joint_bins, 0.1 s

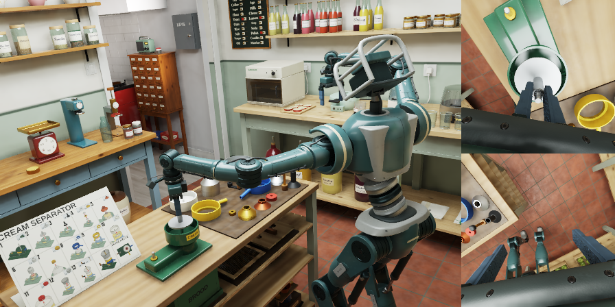R joints 137 33 -118 81 -53 98 -139, 476 -203 397, 0 0 -100, 0 -100 0, 110. L joints 104 91 -98 60 -93 95 -140, 306 715 179, 1 0 -100, 95 -31 1, 18. Torso joints 387. Base. Camera -955 1119 870, 83 -43 -35, -49 -87 -10

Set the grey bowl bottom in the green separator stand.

128 128 128 128 128 128 128 255 123 128 124 127 133 120 127 22 128 128 128 128
